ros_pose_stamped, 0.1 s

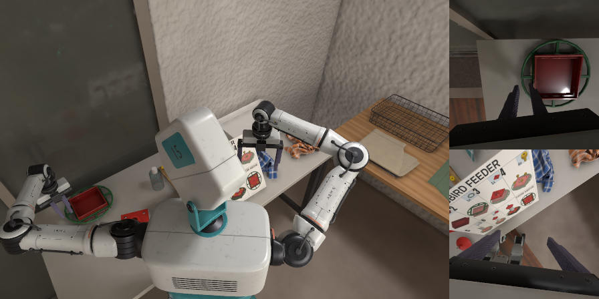R 413 -151 299, 0 0 -100, 0 -100 0, 128. L 313 662 63, 0 1 -100, 77 -64 0, 26. Base. Camera -359 -70 1120, 72 4 -69, 6 -100 0
right_pose: {position: {x: 0.4135, y: -0.1514, z: 0.2986}, orientation: {x: -1.000, y: 0.000, z: 0.000, w: 0.000}}
right_gripper: {position: 0.1280}
left_pose: {position: {x: 0.3125, y: 0.6617, z: 0.0629}, orientation: {x: -0.906, y: -0.423, z: -0.002, w: 0.002}}
left_gripper: {position: 0.0264}
base: {forward: 0.0000, left: 0.0000, turn_left: 0.000}

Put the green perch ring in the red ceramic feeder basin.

right_pose: {position: {x: 0.4134, y: -0.1515, z: 0.2986}, orientation: {x: -1.000, y: 0.000, z: 0.000, w: 0.000}}
left_pose: {position: {x: 0.3179, y: 0.6545, z: 0.0627}, orientation: {x: -0.931, y: -0.366, z: -0.003, w: 0.002}}
left_gripper: {position: 0.0591}
base: {forward: 0.0001, left: 0.0000, turn_left: 0.000}
